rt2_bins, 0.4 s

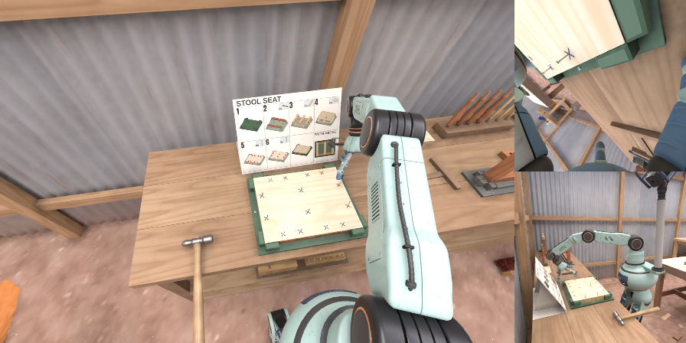R 472 -261 843, -58 1 -82, 40 -87 -29, 142, tips 0 -109 127, 96 55 129, -95 55 129. Base. Head -10 54. Camera 41 198 1551, 58 -10 -81, -17 -99 0

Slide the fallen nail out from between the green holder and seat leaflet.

0 127 104 128 128 128 128 0 128 128 128 128 127 129 128 128 128 128 128 128 128 128
